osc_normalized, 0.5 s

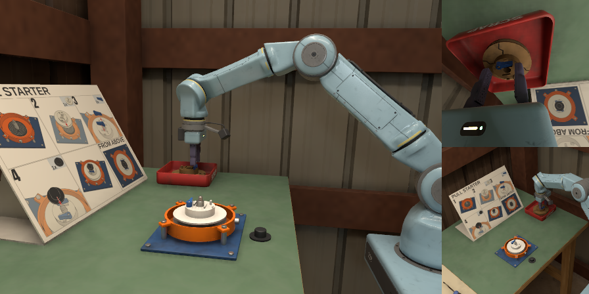R 662 -127 60, 1 0 -100, -1 100 0, 42. Base. Camera 445 793 275, 15 -97 -18, -99 -15 3

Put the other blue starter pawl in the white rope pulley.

[-0.004, -0.017, -0.063, 0.000, 0.000, 0.007, -0.18, 0.000, 0.000, 0.000]
